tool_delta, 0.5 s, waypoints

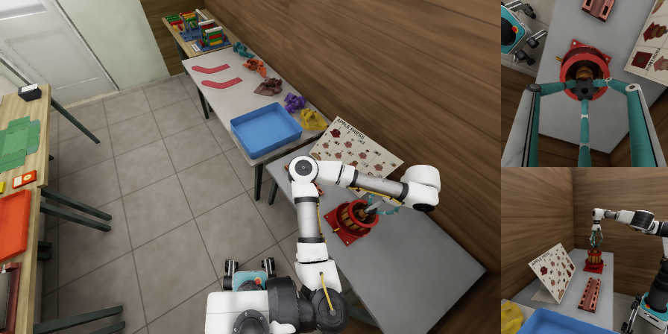R 546 802 264, 1 100 0, 92 -1 40, 33, tips 0 -23 199, 21 11 198, -19 12 200. Base. Camera 1047, -1 85 52, 100 1 0

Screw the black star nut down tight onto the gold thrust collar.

R501498500501500505485t500524493i471481487m530481487
